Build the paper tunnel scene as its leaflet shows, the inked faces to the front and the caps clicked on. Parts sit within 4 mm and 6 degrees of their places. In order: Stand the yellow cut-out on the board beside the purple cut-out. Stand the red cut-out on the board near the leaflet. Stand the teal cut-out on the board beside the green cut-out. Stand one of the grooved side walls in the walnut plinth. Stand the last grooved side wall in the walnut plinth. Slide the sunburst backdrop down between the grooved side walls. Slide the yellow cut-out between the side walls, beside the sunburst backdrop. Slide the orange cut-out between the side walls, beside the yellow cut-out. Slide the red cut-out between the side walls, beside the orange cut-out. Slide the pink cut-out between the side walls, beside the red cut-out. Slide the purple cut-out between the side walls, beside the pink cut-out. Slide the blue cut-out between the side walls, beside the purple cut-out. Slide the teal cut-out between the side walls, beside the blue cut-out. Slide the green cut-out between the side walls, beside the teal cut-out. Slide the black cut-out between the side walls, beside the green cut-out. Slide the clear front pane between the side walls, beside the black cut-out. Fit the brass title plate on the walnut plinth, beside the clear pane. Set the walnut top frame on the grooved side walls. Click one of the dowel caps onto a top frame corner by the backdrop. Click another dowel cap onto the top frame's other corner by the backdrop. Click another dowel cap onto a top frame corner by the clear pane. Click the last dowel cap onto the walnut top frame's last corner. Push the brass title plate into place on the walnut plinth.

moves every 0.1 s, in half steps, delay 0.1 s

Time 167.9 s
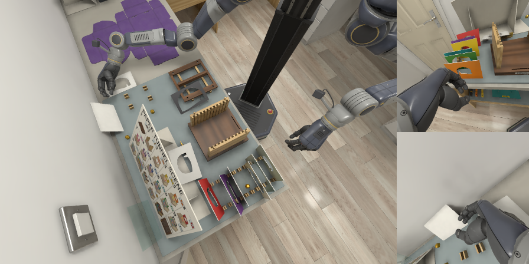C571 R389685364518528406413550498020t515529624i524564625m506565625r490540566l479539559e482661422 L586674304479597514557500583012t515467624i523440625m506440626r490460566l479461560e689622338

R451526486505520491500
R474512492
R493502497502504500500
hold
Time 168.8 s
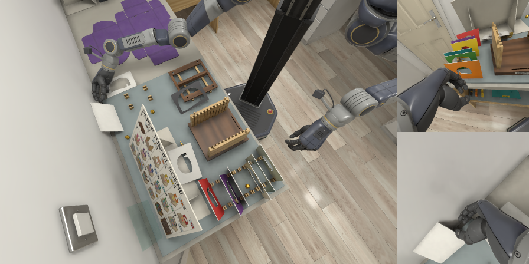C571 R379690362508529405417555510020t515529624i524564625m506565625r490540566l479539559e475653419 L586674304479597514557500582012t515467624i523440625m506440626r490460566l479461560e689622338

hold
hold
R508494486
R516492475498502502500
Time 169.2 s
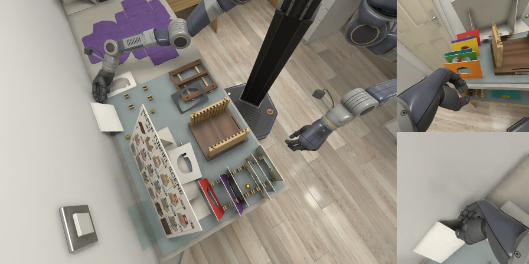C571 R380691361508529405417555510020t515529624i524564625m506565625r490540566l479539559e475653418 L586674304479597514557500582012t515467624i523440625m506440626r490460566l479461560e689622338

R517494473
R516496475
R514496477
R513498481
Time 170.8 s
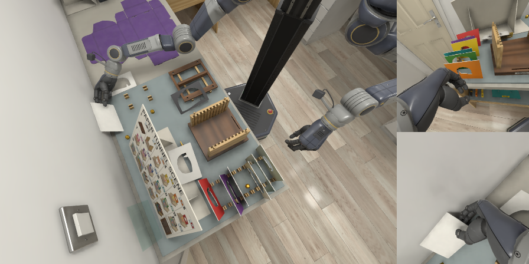C571 R384689353507529404417554510020t515529624i524564625m506565625r490540566l479539559e480658416 L586674304479597514557500582012t515467624i523440625m506440626r490460566l479461560e689622338

Rt500505500i500496500m500496500
Rt500505500i500496500m500496500
Rt500505500i500496500m500496500
Rt500505500i500495500m500495500
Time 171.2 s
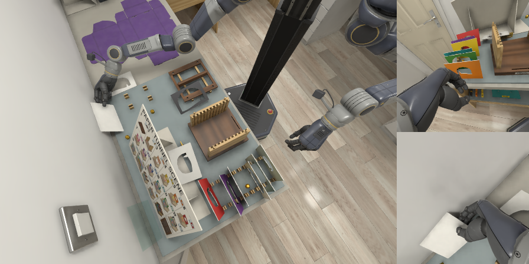C571 R384689353507529405416554510009t515536625i524559625m506560625r490540566l479539559e480658416 L586674304479597514557500582012t515467624i523440625m506440626r490460566l479461560e689622338

Rt500505500i500495500m500495500
Rt500505500i500495500m500495500
Rt500506498i499498499m500498499
Rt501516494i498494497m499495497r500500498l500500499
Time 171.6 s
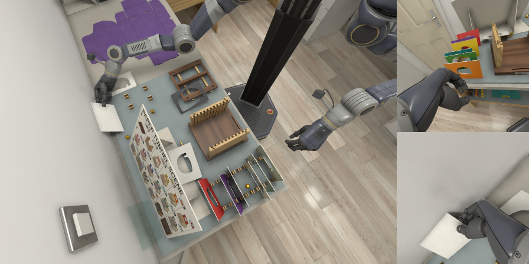C571 R384689353507529404416554510001t515539625i524555626m506555626r490540566l479539559e480658416 L586674304479597514557500582012t515467624i523440625m506440626r490460566l479461560e689622338

Rt502524489i497489495m499491494r500500497l500500497
Rt503526488i497487495m499489494r500500497l501500497
Rm499488494r500500497
R500500502t503524489i498487494r500500497l501501498
Rl500500498
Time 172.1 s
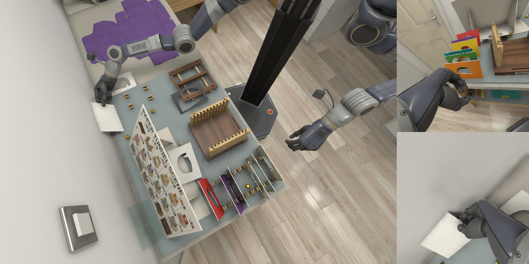C571 R384689353507529404416554510000t515542624i523554625m505554625r490540561l479539556e480658416 L586674304479597514557500582012t515467624i523440625m506440626r490460566l479461560e689622338

R500500502500500500500r500500497l500500498
Rl500500498
Rr500501497l500501498
R507490505
R516476509
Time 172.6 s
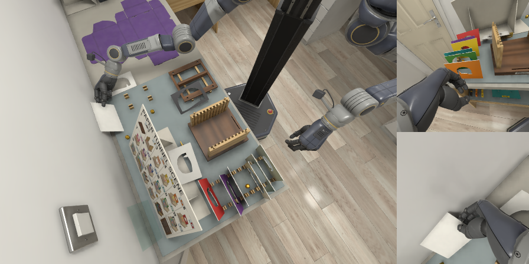C571 R384690353508528404417554509000t515542624i524554625m505554625r490540558l479540553e479657416 L586674304479597514557500582012t515467624i523440625m506440626r490460566l479461560e689622338

R529458517r500501499l500501499
R540442521
R547434526498500500500
R550430528r499501499l500501499
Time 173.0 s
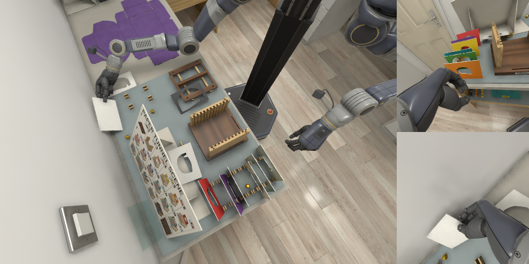C571 R389682356507529405417554510000t515542624i524553625m505554625r490542557l478541552e485663418 L586674304479597514557500582012t515467624i523440625m506440626r490460566l479461560e689622338

R547436524
R538448520
R524466512
R511486506
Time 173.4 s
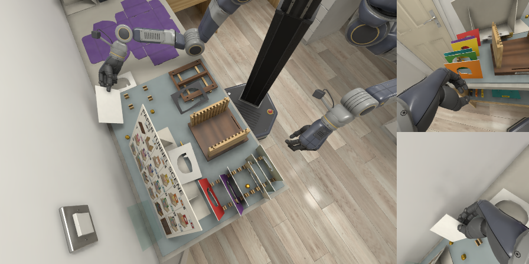C571 R399669361507528404416554510000t515542624i524553624m505554625r490542556l478542551e490668421 L586674304479597514557500582012t515467624i523440625m506440626r490460566l479461560e689622338

hold
hold
hold
R527488501497484505500 L489484518496514501500t500503500i500497500m500497500
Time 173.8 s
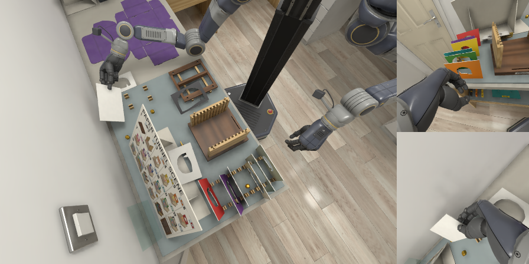C571 R400667361507528404416554510000t515542624i524553624m505554625r490542556l478542551e491668421 L586674304479597514557500582012t515467624i523440625m506440626r490460566l479461560e689622338

R555480498493468507500 L474466535492530501500
R581474498490454510500 L458450552488544502500
R599468497488442512500 L448440562487554504500
R607464495488436514500e500500514 L443434569487558504500
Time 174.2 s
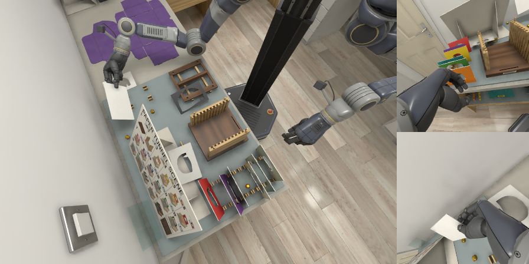C571 R411664361526525407414550490000t515542624i524553624m505553625r490542556l478542551e492669423 L581668311481597513572505570018t515470624i523437625m506437626r490460566l479461560e688618334

R611462494487434517500 L442430571487560504500
R612462492487434517500 L442430571487562504500
R614462490486434515500 L442432571487562504500e440468440
R616462490486432515500e495496495 L442432571487562504500e430472437
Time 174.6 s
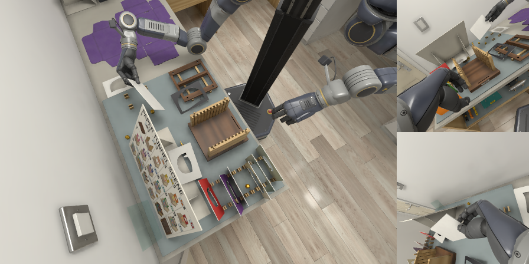C571 R436656360563523426424538447000t515542624i524553624m505553625r490542556l478542551e493669424 L568653326484598511595513530018t515470624i523437625m506437626r490460566l479461560e680609323

R616462490486432515500e486490499 L442430571485562505500e418480437
R616460490488432514500e480486512 L442430571485562505500e406484440
R616460490489432516500e474482523 L442430571487562504500e393482446
R618460489486434515500e468476524 L442430573487562504500e384480454
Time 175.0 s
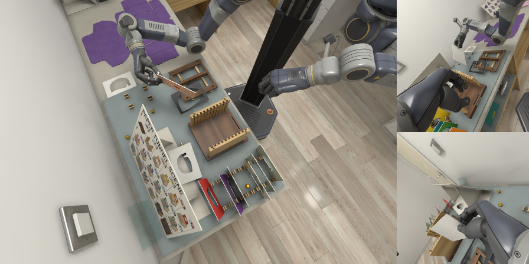C571 R462648358589526462456524414000t515542624i524553624m505553625r490542556l478542551e490668425 L555638341485599506597516482018t515470624i523437625m506437626r490460566l479461560e662603310

R620460489486434515500e463468519 L442432573487562504500e374476464
R622460488488434514500e453458512 L444432571487560504500e368474477
R622462488488434514500e445448502 L445434569487560504500e368474489
R620464489488438512500e443440488 L450454562487554504500e380482501
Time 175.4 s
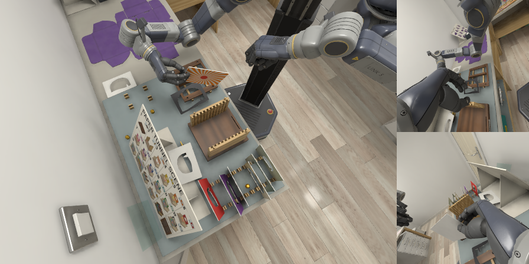C571 R487640357593536505501513401000t515542624i524553624m505553625r490542556l478542551e483661429 L542623356485599503578514439018t515470624i523437625m506437626r490460566l479461560e635597302

R612466490490442512500e446438473 L457478552491542504500e402492507
R588472492492456510500e463452462 L473510531494524503500e444508506
R564480493493470505500e481472463 L490532510e482518499
R536488496496484503500e493488475 L500526500
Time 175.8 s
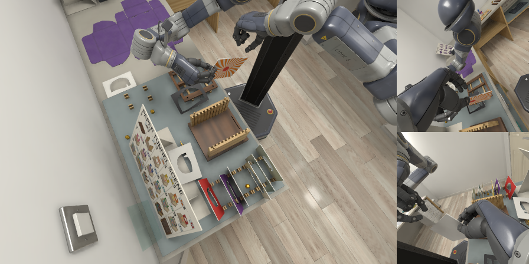C571 R509634357580546539540507409000t515542624i524553624m505553625r490542556l478542551e472649424 L532618367483599501555510417018t515470624i523437625m506437626r490460566l479461560e614594303

hold
R502498502
hold
hold
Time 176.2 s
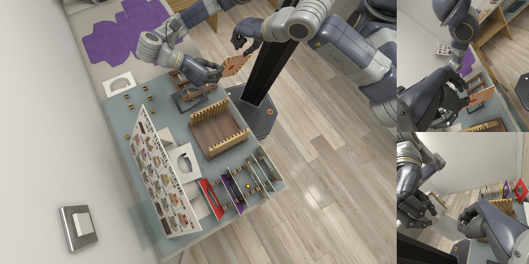C571 R513633356576547544547507412000t515542624i524553624m505553625r490542556l478542551e471648421 L532621367483598501554510417018t515470624i523437625m506437626r490460566l479461560e614596303

hold
R504500499 L504500499
R506500499 L506500499
L506500499
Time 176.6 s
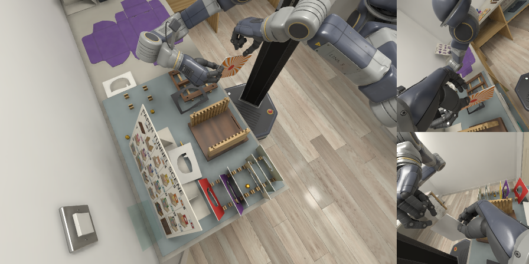C571 R513633356576547544547507412000t515542624i524553624m505553625r490542556l478542551e471648421 L532621367483598501554510417018t515470624i523437625m506437626r490460566l479461560e614596303

hold
hold
L500520500500502500500
L498538500498504500500
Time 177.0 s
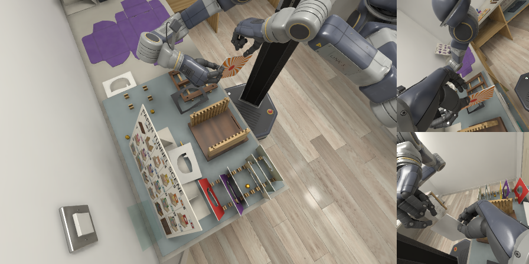C571 R513633356576547544547507412000t515542624i524553624m505553625r490542556l478542551e471648421 L533622367483598501554510417018t515470624i523437625m506437626r490460566l479461560e615596303

L498542500
L498534500
Rt503525488i496488495m500489494r500501500 L500518502e502504500
R502498502
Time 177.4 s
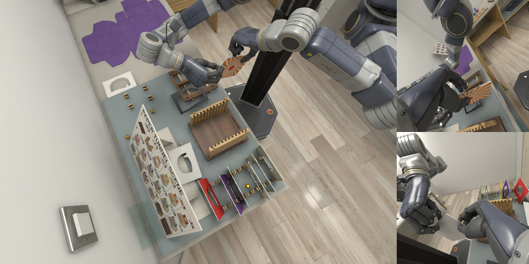C571 R513633356576547544547507412000t515542624i524553624m505553625r490542556l478542551e471648421 L531630366483598500553510416018t515470624i523437625m506437626r490460566l479461560e614601302

L502500502
hold
hold
hold
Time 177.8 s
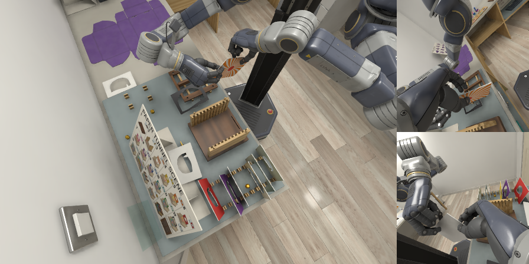C571 R513633356576547544547507412000t514542624i522554625m504553624r490543556l478542551e471648421 L531631366483598500553509416018t515470624i523437625m506437626r490460566l479461560e614601302

Lt500494500i500504500m500506500
hold
Lt500494500i500504500m500506500
Lt500495500i500504500m500506500
Lt500495500i500504500m500506500
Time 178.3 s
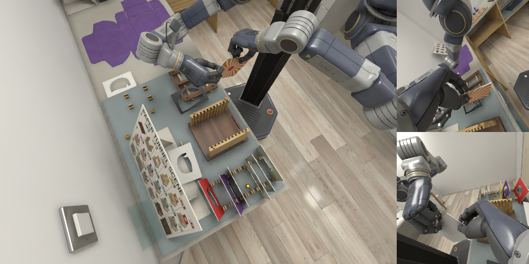C571 R513633356576547544547507412000t514542624i522554625m504553624r490543556l478542551e471648421 L531631366483598500553509416008t515464625i523440625m506443626r490460566l479461560e614601302

Lt500495500i500505500
Lt500500499i500505500m500501499
Li500505500
Lt500492498i500501499m500505498
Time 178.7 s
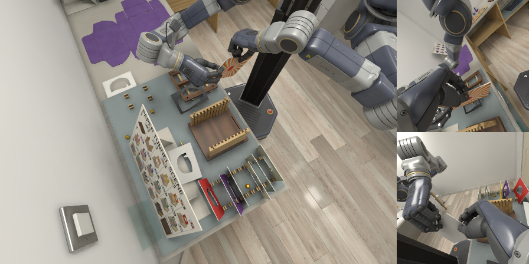C571 R513633356576547544547507412000t514542624i522554625m504553624r490543556l478542551e471648421 L531631366483598500553509416000t515462625i523446626m506447626r490460566l479461560e614601302

Lt501481494i499505497m500509496r500500498l500499498
Lt503473489i498509495m499512494r500500497l501500497
Lt503473488i497511495m498514492r500500497l501500497
Lr500500497l501499497
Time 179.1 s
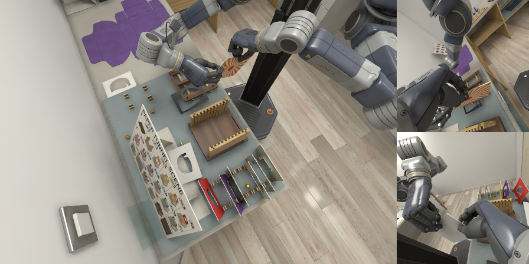C571 R513633356576547544547507412000t514542624i522553625m504553624r490543556l478542551e471648421 L531631366483598500553509416000t515459624i524447625m507447626r490460564l479461558e614601302

Lt503475489r500500497l501500498
Rt502525488 Lr500500497l500500498
Lr500500497l500500498
hold
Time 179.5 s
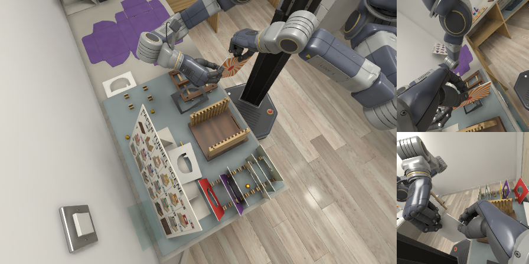C571 R513633356576547544547507412000t514542624i522553625m504553624r490543556l478542551e471648421 L531631366483598500553510416000t516459624i523448625m509448626r490460560l479461555e614601302

Rt501513495i499494498m501495498 Lr500499498l500499498
Rt501500500i500499500m500499500
R491492494t500499500i500501500m500501500
R473480483t500498500i500503500m499503500 Li498510496m496514492r499499499l500499499
R457468477497504507500t500497499i500504499m499504499
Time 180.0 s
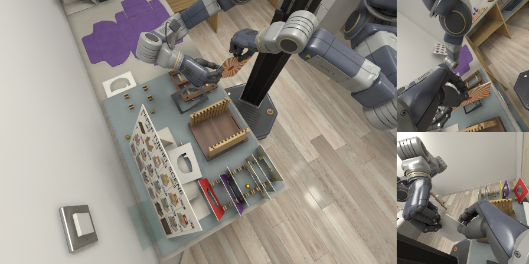C571 R512632355576547544547507412000t514540625i522554625m504554625r490543556l478542551e471647421 L531631366483598500553510416000t516459624i523448625m509448626r491459558l479459552e614601302

R451462476493508516500t500491500i500508500m500508500r500499502l500499501e471444487 L502500500
R446458479487516531500t500490500i501508501m501508501r500500504l501497503e461420509 Li498511495r500499499
R440456482482524546500i501506501m502506501r500499504l500499504e462414525
R438464483477528555500t501496500r500497504l500499503e473428529 L499498494502494500500
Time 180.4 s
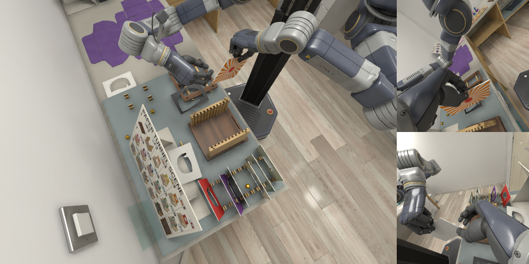C571 R503626350574555539542507410012t514534624i522561625m504561624r490542557l478541551e465635419 L531631366483598500553509416000t516459624i523447625m508448626r490458557l478459552e614601302

R438478483476530557500r500498504l501499505e484448533 L488498476506482499500
R440500480476530559500r500499505e491466538 L475500454511466496500
R440520480476530559500r500501503l501500504e499492539 L466500437517454495500
R442538482476530557500r500500502e507518537 L461500428519446495500
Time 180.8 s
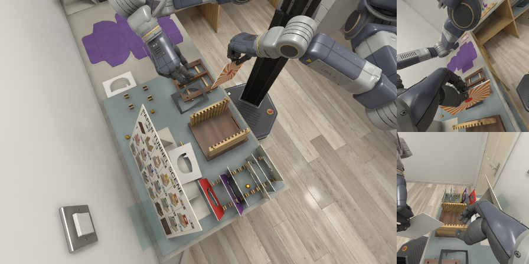C571 R486622345546588510516503401021t515528624i523565626m506565625r490540564l479539558e460623427 L528631361484599503564512424000t516459624i523447625m508448626r490458556l478459551e616601302

R444552482477530555500l500500501 L458498422519444495500
R453554486480524546500 L457498420519442493500
R468544490484518535500 L458500422521442492500e504482501
R482528493492512522500 L458500422521440494500e500478502
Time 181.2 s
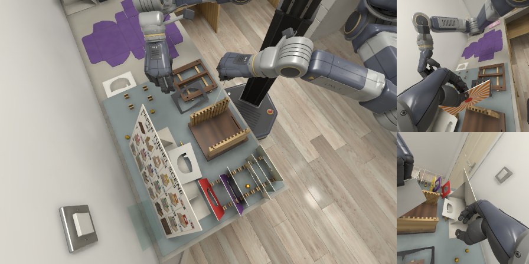C571 R471632340508599489497489401021t515528624i523565626m506565625r490540566l479539560e462628435 L519631345487598512590517459000t516459624i523447625m508448626r490458556l478459551e620600302

R495510497496504511500 L457498420519440495500e494476503
R502502500498500502500 L459500420519442493500e483476505
L460500422519442493500e479472508
L460500426519444495500e475474508
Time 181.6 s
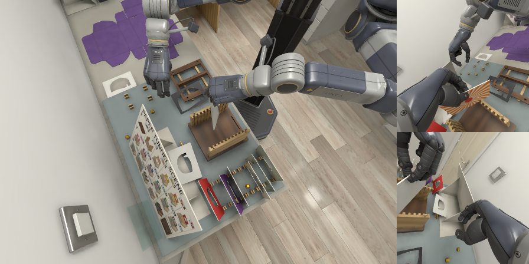C571 R468636338497599485493485401021t515528624i523565626m506565625r490540566l479539560e464631437 L509631328485597521599514504000t516459624i523447625m508448626r490458556l478459551e618595302

L461500432517448495500e469476510
L472510446513458496500
L484522468508474499500
L494522487504488499500
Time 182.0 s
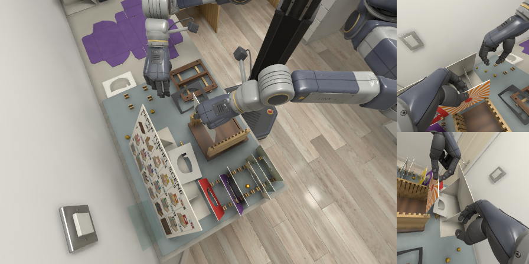C571 R468636339497599485493485401021t515528624i523565626m506565625r490540566l479539560e464631437 L500632313481594528590506542000t516459624i523447625m508448626r490458556l478459551e613590304

L501510496
L504500499498498500500
hold
hold
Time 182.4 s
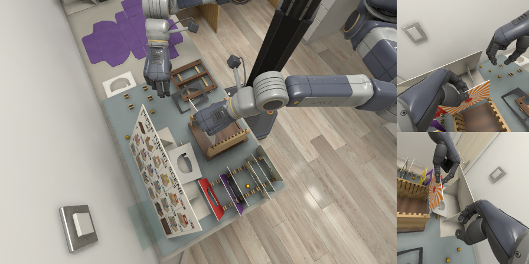C571 R468636338497599485493485401021t515528624i523565626m506565625r490540566l479539560e464631437 L499635311479594528588505548000t516459624i523447625m508448626r490458556l478459551e612591304

R502498502
hold
hold
R503498504
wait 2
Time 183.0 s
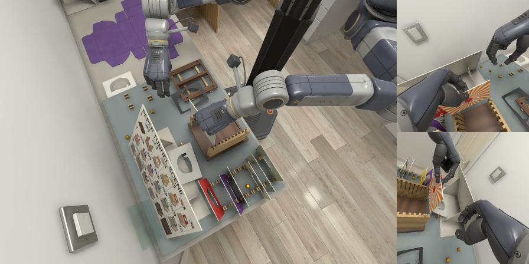C571 R468636339497599485493485401021t515528624i523565626m506565625r490540566l479539560e464631437 L499635311479594528588505548000t516459624i523447625m508448626r490458556l478459551e612591304

Li498510496m497515492
hold
L502500502500502500500
L503500504498506500500m498513492
